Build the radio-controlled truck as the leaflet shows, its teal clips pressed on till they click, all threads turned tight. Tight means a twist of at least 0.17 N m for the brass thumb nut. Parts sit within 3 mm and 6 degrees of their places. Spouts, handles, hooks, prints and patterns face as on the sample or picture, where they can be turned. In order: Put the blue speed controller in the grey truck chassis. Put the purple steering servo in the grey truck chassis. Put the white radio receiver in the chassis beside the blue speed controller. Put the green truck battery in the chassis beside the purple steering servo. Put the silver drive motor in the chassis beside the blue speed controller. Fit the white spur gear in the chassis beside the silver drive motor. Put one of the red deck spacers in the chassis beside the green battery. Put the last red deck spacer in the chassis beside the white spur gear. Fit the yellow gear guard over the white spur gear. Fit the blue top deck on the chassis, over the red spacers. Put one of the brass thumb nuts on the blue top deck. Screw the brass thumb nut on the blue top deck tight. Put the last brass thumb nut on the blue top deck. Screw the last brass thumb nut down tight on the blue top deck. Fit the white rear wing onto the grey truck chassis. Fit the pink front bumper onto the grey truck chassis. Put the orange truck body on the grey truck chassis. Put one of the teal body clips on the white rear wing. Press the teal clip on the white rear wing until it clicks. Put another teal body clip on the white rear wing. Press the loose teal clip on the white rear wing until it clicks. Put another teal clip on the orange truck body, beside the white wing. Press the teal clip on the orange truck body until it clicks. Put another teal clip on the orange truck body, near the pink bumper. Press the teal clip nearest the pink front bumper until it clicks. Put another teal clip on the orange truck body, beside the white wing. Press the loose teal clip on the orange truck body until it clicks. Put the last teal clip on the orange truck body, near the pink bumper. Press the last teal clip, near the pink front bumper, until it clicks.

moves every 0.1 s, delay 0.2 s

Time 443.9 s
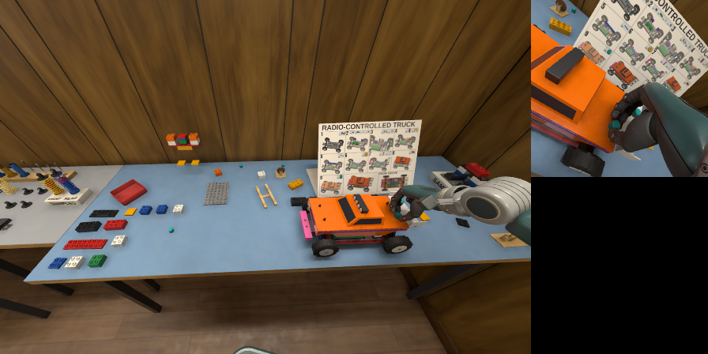C542 R602608333500600504496496600014t515532625i524561626m506561625r490540566l478539559e625559227

Rt500500499i499498499m500497500
Rt500508498i499497499m500498499
Rt501514496i498496498m500498498r500500498l501500498
Rt501517496i499494498m500497498r500500497
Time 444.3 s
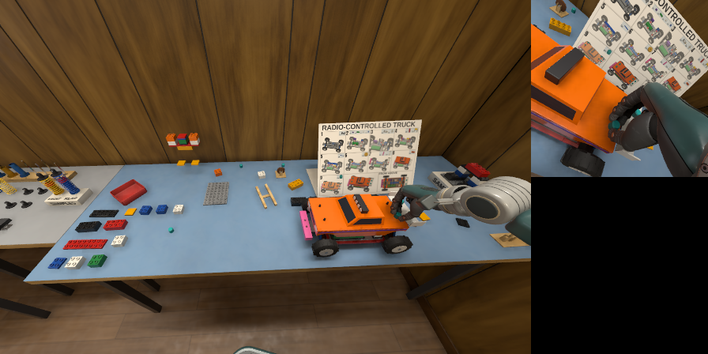C542 R602608333500600504496496600010t515532625i524556626m506557626r490540566l478539559e625559227

Rm500496498l501500497
R499498500t501514496r500500497
R499497500m500495498r500500497l501500498
R499496500i498493497l500500498
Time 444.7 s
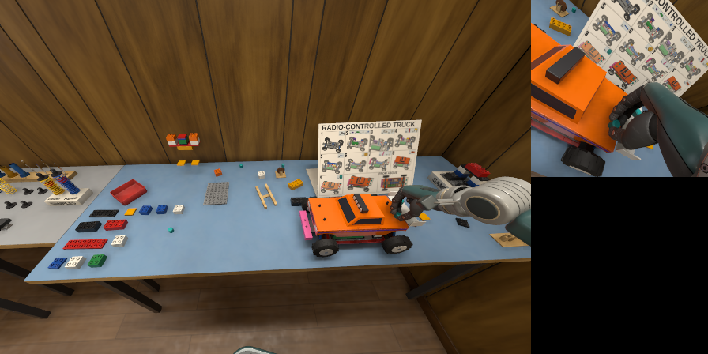C542 R602608333500600504496496600007t515535625i525556626m506558625r490540563l479539557e625559227

Rr500500497l500500498
hold
Rm499495497r500501497l500501498
hold
hold
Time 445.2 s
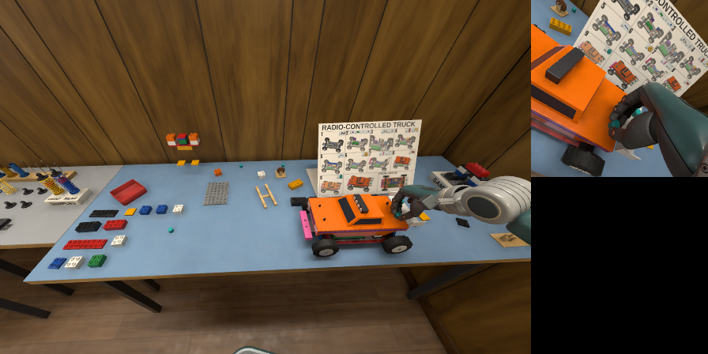C542 R601608333500600503496497600008t515535625i525557626m507558625r490540559l479539554e625559227

Rt501507498i499496499m500498499
R498496500t501500500i500501500m501500501r500499501l500499501
Rt500499500m501501501
Rt500499500i500502500m500502500
Rt500499500i500503500m500503500
Rt500498500i500503500m500504500
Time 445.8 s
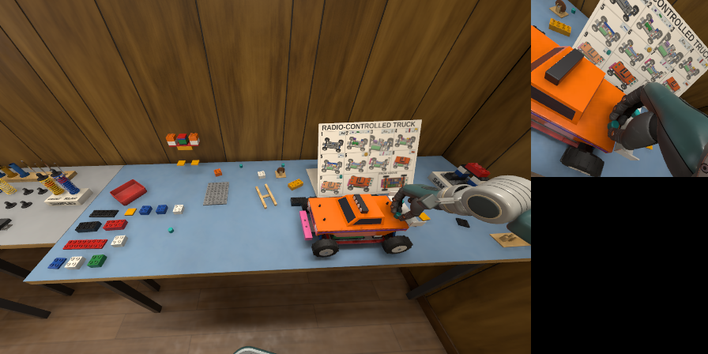C542 R601607333500600504496496600011t516532625i525557626m507558626r491540558l478540553e625559227

Rt500493499i500508500m500508500r500500502l500500502
R499500499i499508500m500507500l500500503
Rt500496499r500501504l500500503
Rm500502500l500500503
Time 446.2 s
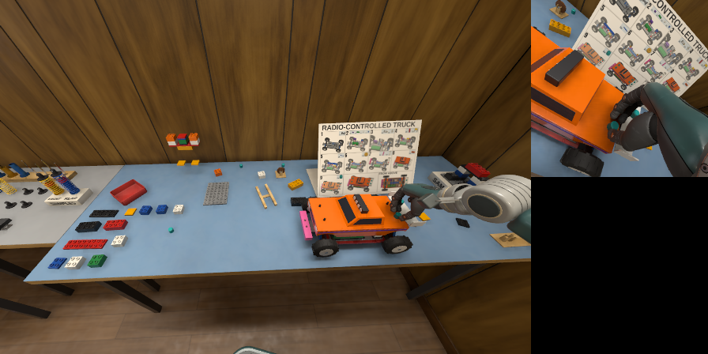C542 R601607333500600504496496600018t515530625i525561626m506563626r491540559l478539554e625559227

Rr499501503
Rr499500502
Rr500500502l501500501
Rr500500502l501500501
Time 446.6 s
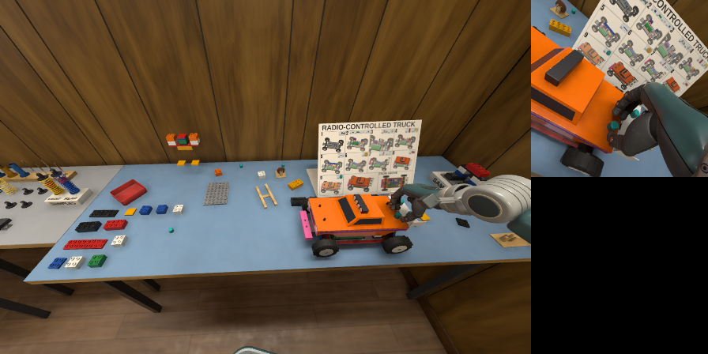C542 R601607333500600504496496600027t515526624i524568626m506568626r490541563l478539558e625559227

R499495499r500500502
R499488499l500500501
R499479499
R499470500
R490468499500497500500
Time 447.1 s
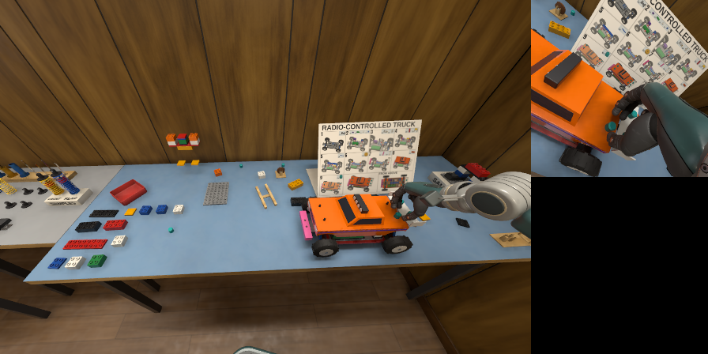C542 R602604333500600504496496600027t515526624i524568626m506568626r490540566l479539559e625558227

R474470497499493500500
R459478495499489499500
R451487495499487499500
R447495494499486500500
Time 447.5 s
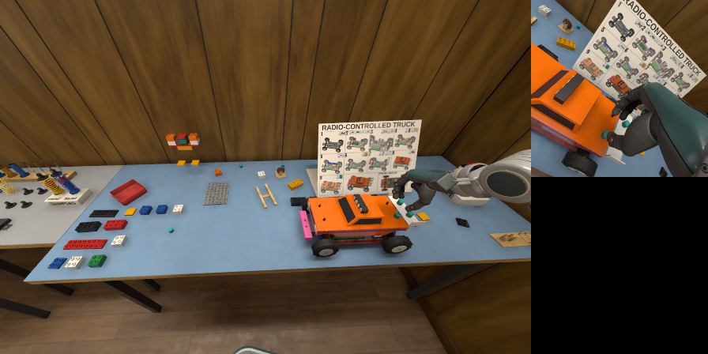C542 R595592332499600503490497599027t515526624i524568626m506568626r490540566l478539560e625557229

R446498494499486501500e499498518
R447500493499486500500
R447500493499486500500
R447501493499486500500
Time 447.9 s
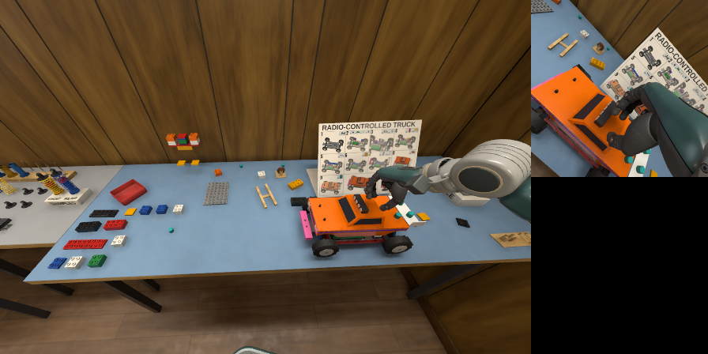C542 R574590330499600502470498595027t515526624i524568626m506568626r490540566l478539560e625556236

R447501494499486500500
R450503494500487500500
R455506494500488500500
R466510494500491500500e494503518
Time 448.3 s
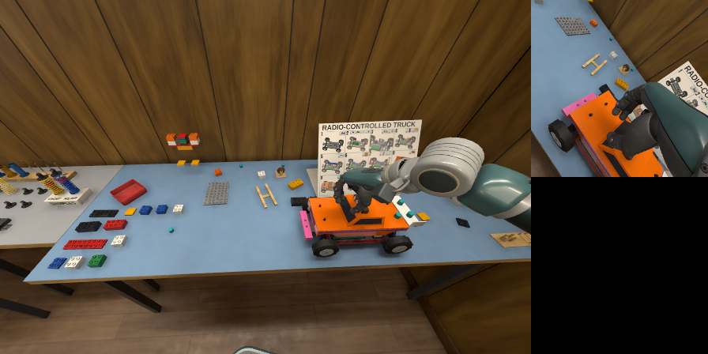C542 R552590328500600500452499587027t515526624i524568626m506568626r490540566l478539560e623557248

R480513496499495501500e497501508
R490511498500498501500e499503502
R496505499500499500500
R498502499
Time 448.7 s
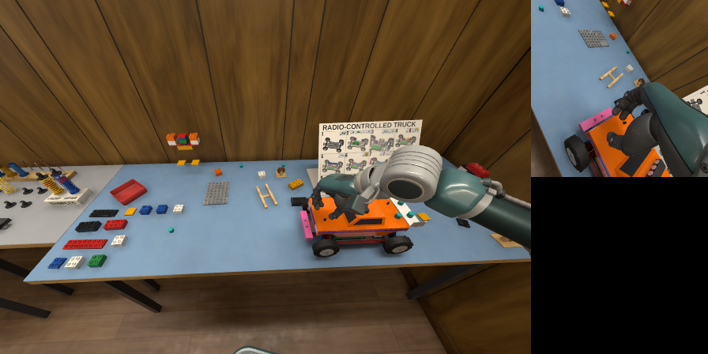C542 R541596326499600500442500582027t515526624i524568626m506568626r490540566l478539560e620559256

hold
hold
B501505500
B504516500
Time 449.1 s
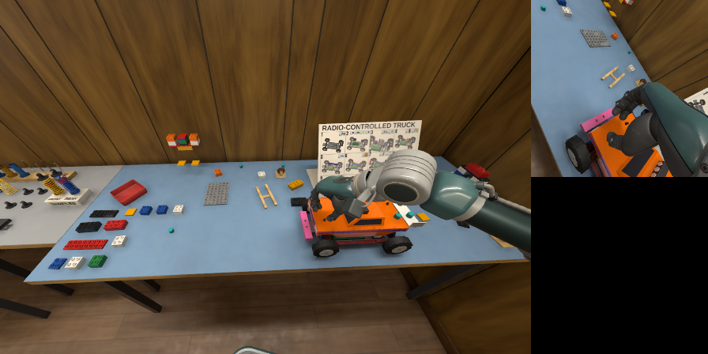C542 R540596326500600500442500581027t515526624i524568626m506568626r490540566l478539560e619559257

B508532499
B511545499
B512551499
B511547500
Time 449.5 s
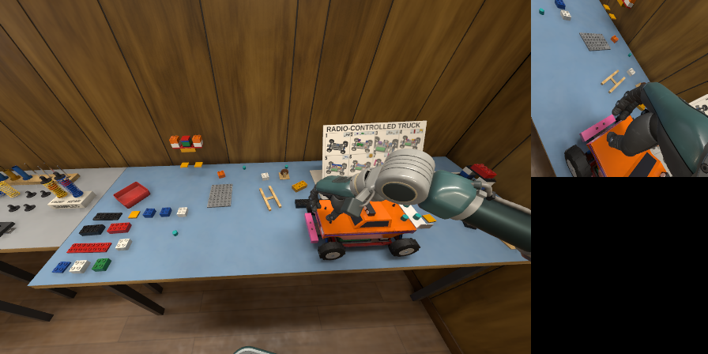C542 R539596326499600500442500581027t515526624i524568626m506568626r490540566l478539560e620559257

B508534499
B504516499
hold
hold
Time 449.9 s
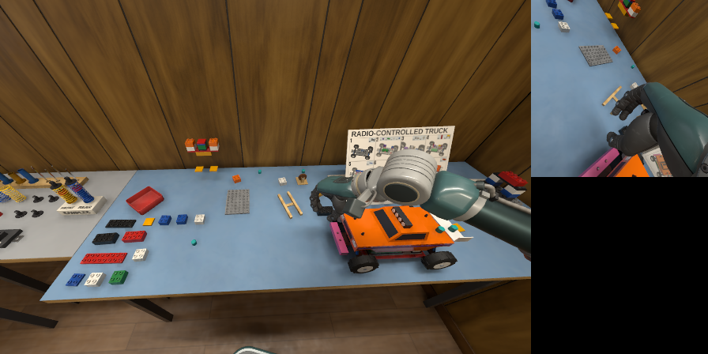C542 R541596325500600500442500581027t515526624i524568626m506568626r490540566l478539560e622559255

hold
hold
hold
hold
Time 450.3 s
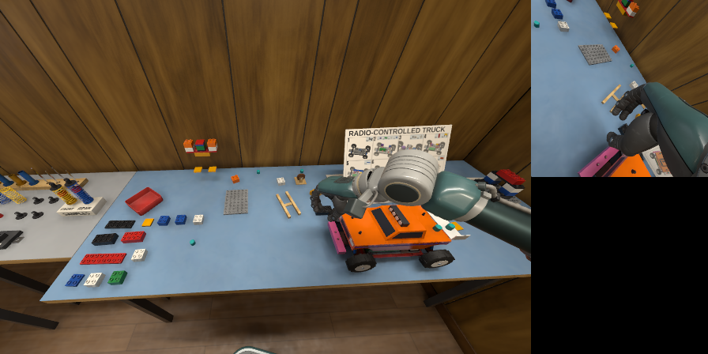C542 R540596326499600500442500581027t515526624i524568626m506568626r490540566l478539560e619559256

hold
hold
hold
hold
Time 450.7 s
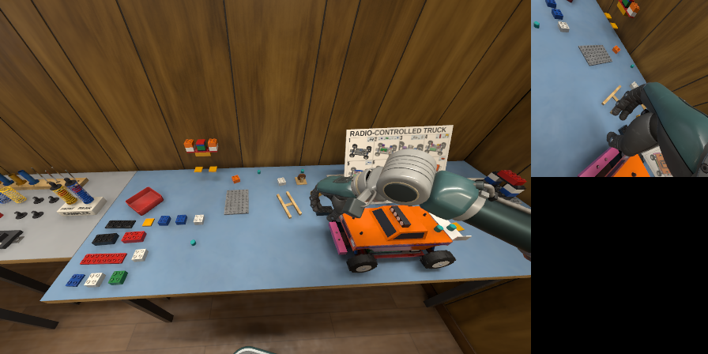C542 R540596326500600500442500581027t515526624i524568626m506568626r490540566l478539560e620559257

R491502499500499500500
R481506500500497500500
R469510500500495500500
R461514500501494500500
R453516499501492500500
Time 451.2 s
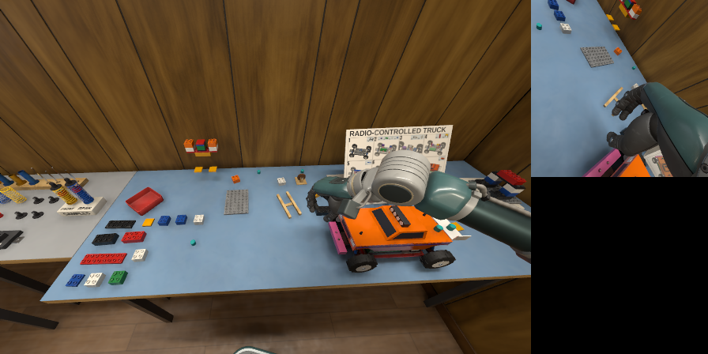C542 R537597326499600500440500580027t515526624i524568626m506568626r490540566l478539560e618560259

R449517499501491501500
R448518500500492501500e472511537
R447519500500492500500e469510537
R447518500501491500500
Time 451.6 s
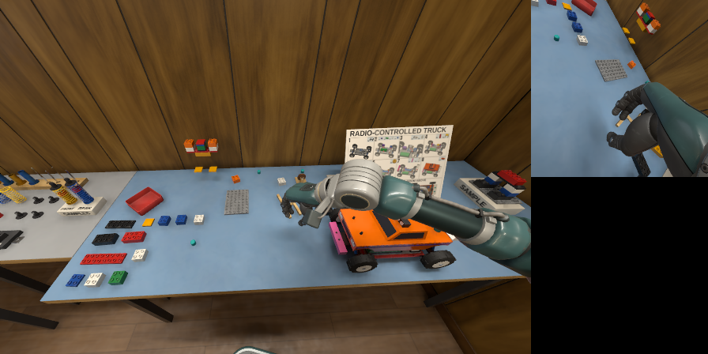C542 R519604326499600500432499573027t515526624i524568626m506568626r490540566l478539560e610564273

R447518499501491501500
R448518499501492501500
R447518499501492501500
R447518499501491500500
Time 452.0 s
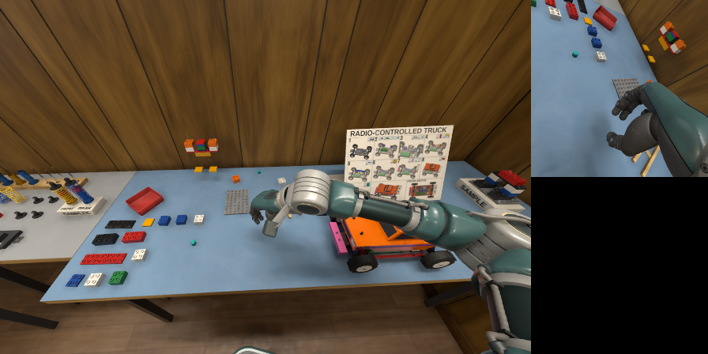C542 R497612326499600500423499564027t515526624i524568626m506568626r490540566l478539560e596569288

R447518500500491500500e457511522
R447518500501492501500e456510519
R447519499501492501500
R448518499501491501500
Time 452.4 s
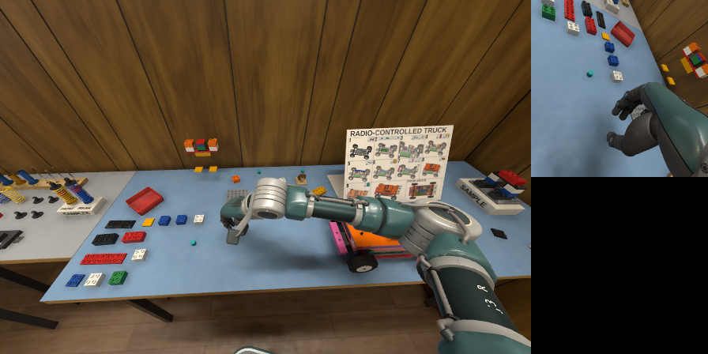C542 R475620326499600501416499554027t515526624i524568626m506568626r490540566l478539560e578575298

R449517500500491501500
R453517499500493501500
R458515499501494501500
R468511499501495500500
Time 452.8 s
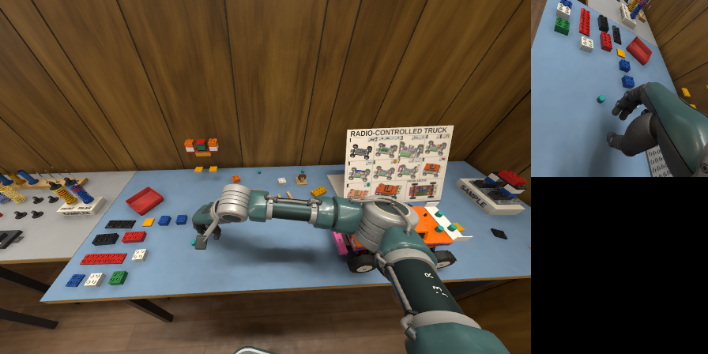C542 R454627326498600501410498543027t515526624i524568626m506568626r490540566l478539560e559580304

R478507499501496500500
R489503499
R496501499
hold
